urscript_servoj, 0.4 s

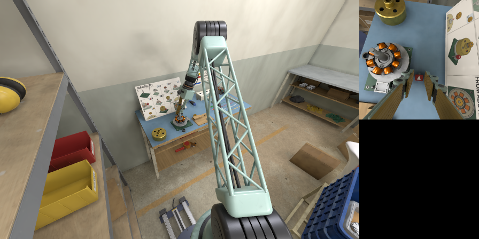R joints 25 56 78 22 56 52, 874 -278 42, 0 34 -94, 100 -1 0, 33. Torso joints 165. Base. Camera 55 168 745, 67 -37 -64, -49 -87 0
servoj([0.4361, 0.9787, 1.3701, 0.3822, 0.9795, 0.9049])
rq_move(207)
set_torso([0.165])
set_base([0.000, 0.000, 0.0000])

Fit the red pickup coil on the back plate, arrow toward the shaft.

servoj([0.4342, 0.9851, 1.3698, 0.3823, 0.9748, 0.8969])
rq_move(254)
set_base([0.000, 0.000, -0.0001])
